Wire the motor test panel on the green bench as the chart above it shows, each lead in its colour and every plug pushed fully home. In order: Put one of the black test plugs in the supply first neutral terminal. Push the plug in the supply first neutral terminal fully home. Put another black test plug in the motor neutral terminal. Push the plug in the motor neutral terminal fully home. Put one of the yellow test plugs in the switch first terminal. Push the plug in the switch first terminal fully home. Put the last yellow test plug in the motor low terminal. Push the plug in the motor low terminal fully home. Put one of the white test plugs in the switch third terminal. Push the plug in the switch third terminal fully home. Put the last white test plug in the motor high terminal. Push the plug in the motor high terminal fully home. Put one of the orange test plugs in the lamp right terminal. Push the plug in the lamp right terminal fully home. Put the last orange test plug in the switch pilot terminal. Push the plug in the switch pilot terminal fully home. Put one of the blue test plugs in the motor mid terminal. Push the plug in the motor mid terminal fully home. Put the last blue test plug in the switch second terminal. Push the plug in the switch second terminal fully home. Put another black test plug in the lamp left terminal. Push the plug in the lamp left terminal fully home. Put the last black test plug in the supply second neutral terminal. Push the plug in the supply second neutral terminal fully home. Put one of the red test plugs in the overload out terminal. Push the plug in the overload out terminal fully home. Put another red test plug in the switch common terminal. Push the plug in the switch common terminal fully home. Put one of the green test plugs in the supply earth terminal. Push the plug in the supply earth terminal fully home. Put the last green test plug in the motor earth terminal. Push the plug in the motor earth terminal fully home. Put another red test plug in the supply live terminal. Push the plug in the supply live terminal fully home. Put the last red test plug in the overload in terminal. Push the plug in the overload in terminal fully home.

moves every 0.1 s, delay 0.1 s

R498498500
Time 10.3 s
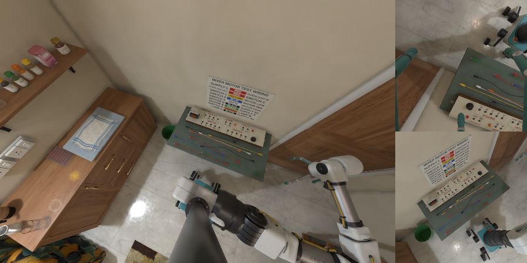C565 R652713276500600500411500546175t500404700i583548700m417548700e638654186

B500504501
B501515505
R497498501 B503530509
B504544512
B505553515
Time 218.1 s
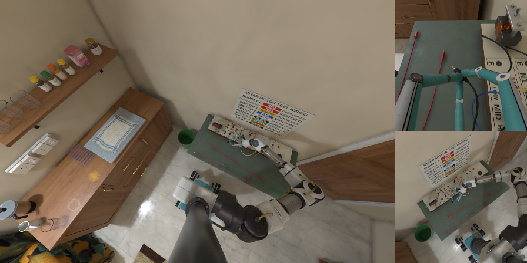C565 R573775352441575530571530564000t500498695i508501698m492501698e637683250

R514489524527479474500
R515490524526479473500
R515490525525478472500e500496503
R516492527524479471500e499497505
R517494529522479471500
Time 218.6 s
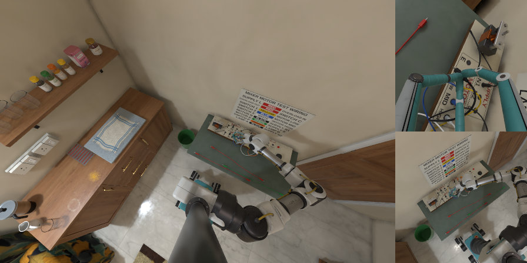C565 R582771365461580545546474585000t500498695i508501698m492501698e637681250

R518498532520479470500
R520500536518480471500
R522506539516482473500
R522513540513485476500
R520522536510489481500
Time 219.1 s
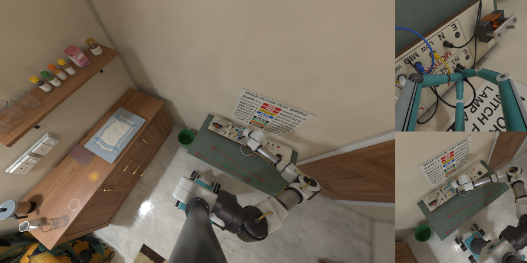C565 R592772381479578559500440580000t500498695i508501698m492501698e635683256

R516527530506493487500
R510529520503497493500
R506525512502499497500
R502517505
hold
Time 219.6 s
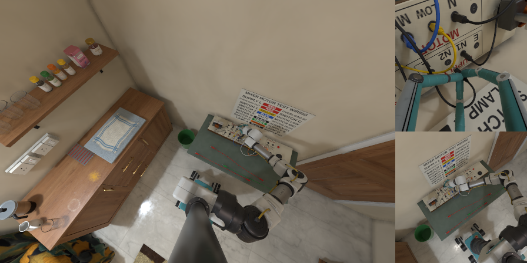C565 R599784392486577562483436575000t500498695i508501698m492501698e628689265

hold
hold
R499504498502500501500
R500508497503500502500
R500510497
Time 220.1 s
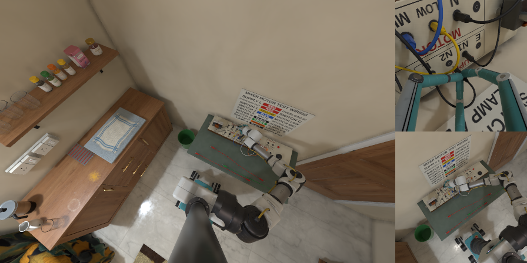C565 R599786392485576564484435574000t500498695i508501698m492501698e627691265

R500506499502500501500
R498506500e498503502
R498505500e499501502
R499505499e499500502
R500505498
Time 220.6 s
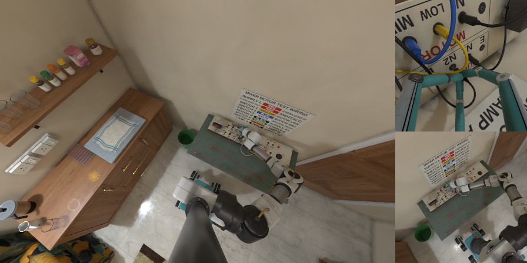C565 R599789392484574565485433572000t500498695i508501698m492502698e626694264

R499506498
R499507498t500514494
hold
R499504498
hold
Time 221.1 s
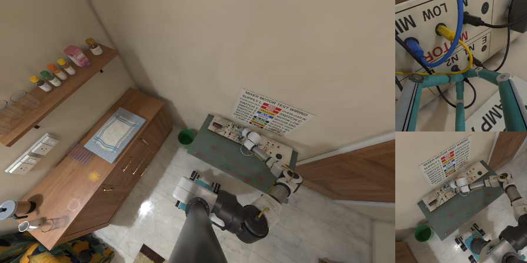C565 R600790393484574566484432572000t500499695i508502698m492502698e626695265

hold
R499501499t500511496i474488488m526488488
R499500499t500501500i486495494m513495494
Rt500489504i501503500m499503500
Rt500485504i506506501m494506501
Rt500487504i507507502m493507502
R498499500499500499500t500491502i506506502m493506502
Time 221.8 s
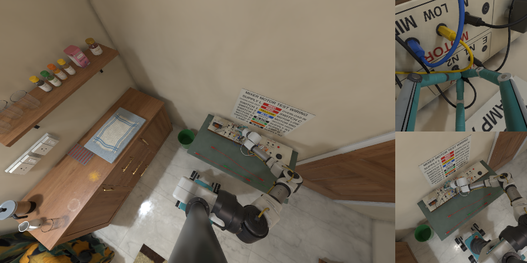C565 R600791392484574565485433572008t500490698i510504698m491504698e626695264

R497497502494501497500i502502501m495505502
R496495504487501494500
R495494507480501491500i499499500
R495494507475501489500m499501500
R495494508472502488500t500502500m501499500
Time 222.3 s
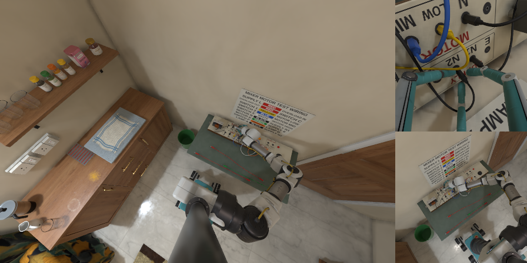C565 R599791393489582556482443580024t500481700i515509700m484511700e624688273

R494493507472502488500m502498499
R493493507474502489500m502497499
R493494505478501491500t500503500i497498500m503497500
R495496502485501494500t500506500i495497500m505497500
R497499500t500506500
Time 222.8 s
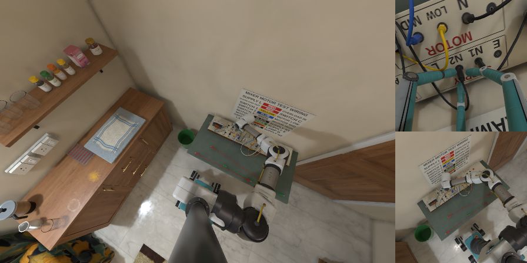C565 R599790394505598520478481596019t500484700i514508700m486508700e606678296

Rt500506500i495497500m505497500
R499501499t500506500i495497500m505497500
R499502499500500500500t500502499i498499499m502499499
Rt500511496i487492495m513493495
R498504498t500519492i477486489m524487489
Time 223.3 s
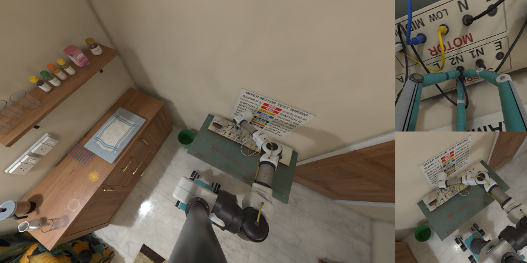C565 R599790393507599514478488597008t500491700i509506701m490506701e601679300

R499504498t500524490i470482485m530483485
R499506498
R499507498
R498509497
R498511496
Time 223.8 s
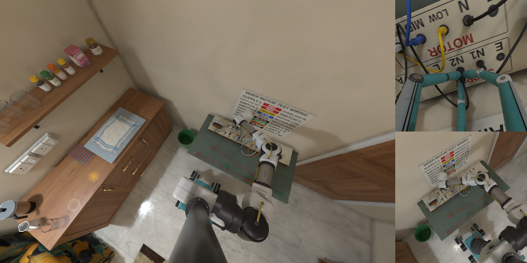C565 R599791394507599514478488597005t500493698i508506700m491506700e601680300

R498513496
R498514497
R498515497
R498513498e493506502
R498513497
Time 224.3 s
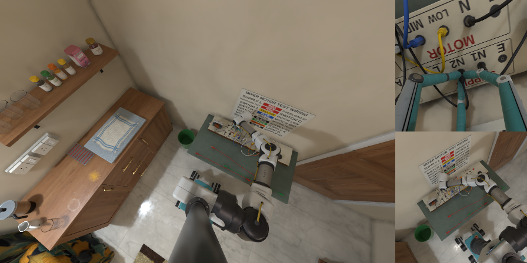C565 R600793394508599515478487597005t500494698i507506699m491506700e600681301

hold
hold
hold
R498506498t500518493i475483487m526484487
R499500499t500506497i488491494m513492493
R499499499t500492501i504500499m498501499
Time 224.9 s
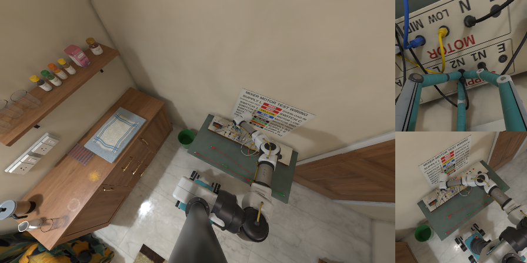C565 R600793394507599515478487597005t500494698i507507699m491506700e600680301

R498498499t500487502i509503500m493504500
R498491498t500487502i510504501m492505501
R496481497m492504501
R492467493t500498500i503501500m495503500
R486459487500501501500t500501500m496502500e523470492
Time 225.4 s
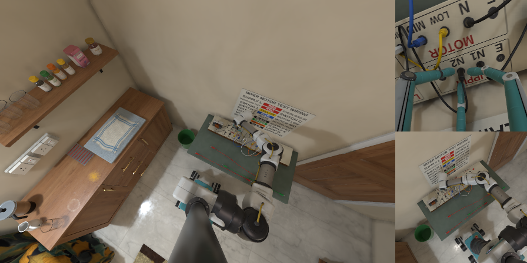C565 R599789392507599514478488597027t500479700i517510700m483510700e602678299

R477457480502508505500i499500500
R470462473503517509500i499500500m499501500
R465472468504525514500m502500500
R464480467504529518500m503499500
R466488470503532520500e529503468
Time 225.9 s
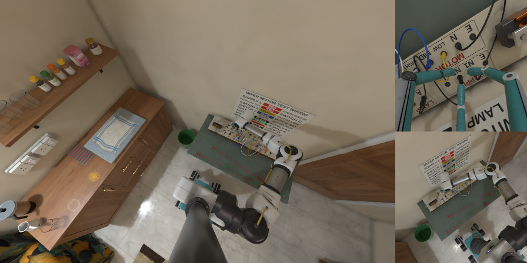C565 R587773382499598518501482598028t500481700i517510699m481511700e615666291

R468494471502534522500m502499500e525509470
R471497475500536523500e522511470
R473500475499536524500
R476502477497535525500
R477504478496535526500
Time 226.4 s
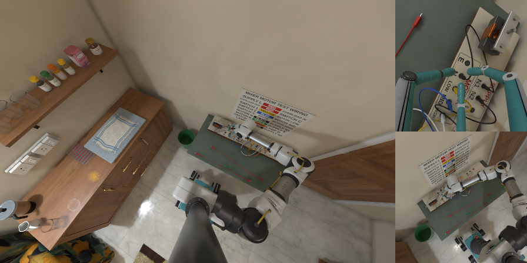C565 R572771371478594526556490582026t500481700i517510699m483510700e627670278

R478505479494534527500
R477506479492534527500e512523467
R478508479490533528500e509522470
R477509479489532528500e507523470
R477512479488530529500e505525470
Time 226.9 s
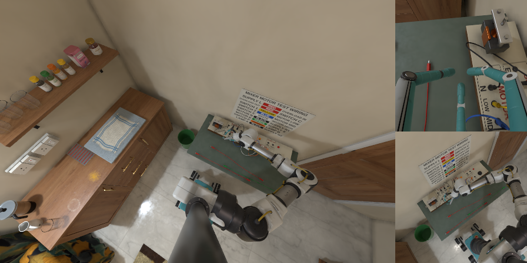C565 R561774363456584533586528542026t500481700i517510699m483510700e632680264

R476514478487529529500e502526472
R474518478486527529500e500526474
R473522477485525528500
R473528477485523526500
R475533479486520524500
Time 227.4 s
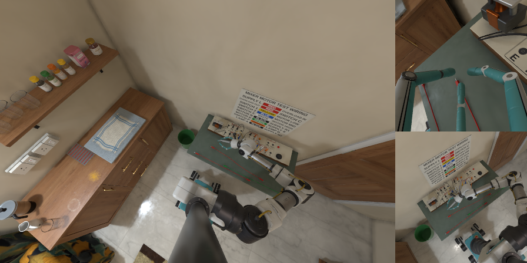C565 R549781354438568539573569495026t500481700i517510699m483510700e633691252

R480537482488516520500
R485536488490512516500
R490533492494507510500
R493528495
R496518497
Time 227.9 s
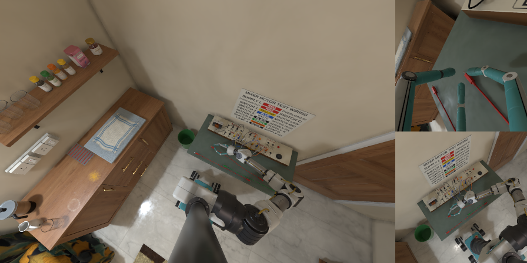C565 R542796348430557543549582471026t500481700i517510699m483510700e628704247

hold
hold
hold
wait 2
R494504500499501500500
R491509500499503500500
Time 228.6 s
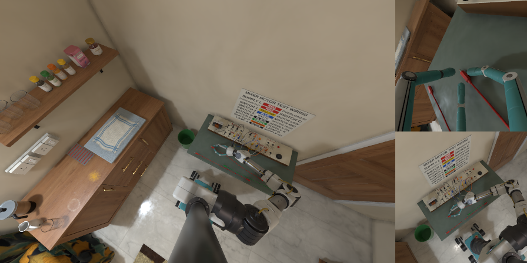C565 R542799348430557543549582471026t500481700i517510699m483510700e626707247

R491512499
R495512499t500502500i498499500m502499500e495505502
R497510499t500506498i494496498m506496498
R498508500t500502500i499499500m502499500
R498505500t500504500i497498500m504498500
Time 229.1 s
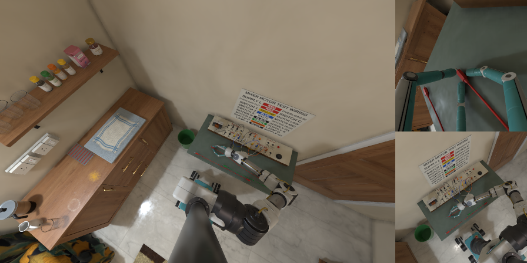C565 R539805348431557544548582469018t500485699i513508698m487508699e624710249

Ri498500501
Rt500502499i498501500m503500500
Rt500509497i488495496m512495496
Rt500517493i479490491m522490490
Rt500519493i475488489m526488488
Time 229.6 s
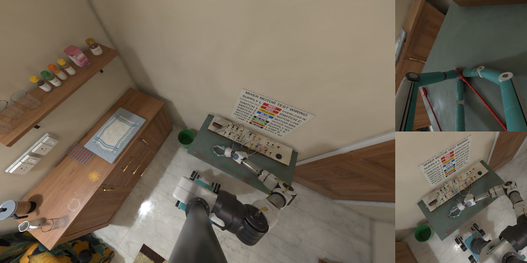C565 R540806348431557544548582469007t500491697i511503698m490503698e623711249

Rt500510496i481494492m520494492
Rt500506498i483496494m517495494
Rt500510496i478493491m522492491
R499499499t500511496i477492490m523492490
R499495499
R500490499
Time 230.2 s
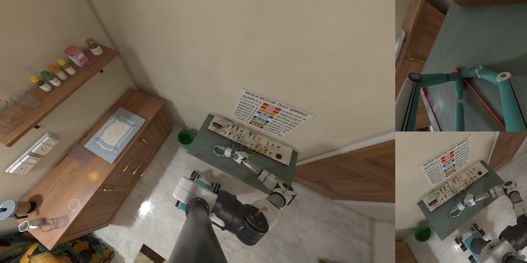C565 R540806348431557544548582469001t500495696i509500697m492500697e623711249

R504483499i476492490
R512478498500500499500i476492489m524491489
R524473496501500497500
R537469495501499494500
R550466493501498490500
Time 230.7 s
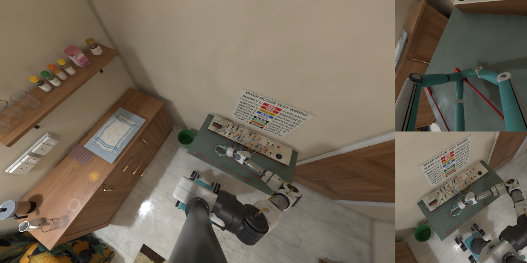C565 R544799347432558545549581469001t500496696i508501697m492501697e628705247

R560464493501497485500
R564464493502496480500e525457479
R565466494502495476500t500509496i475492489m525492489e521459480
R562469495501494472500e516465483
R560471496501493470500e512470487
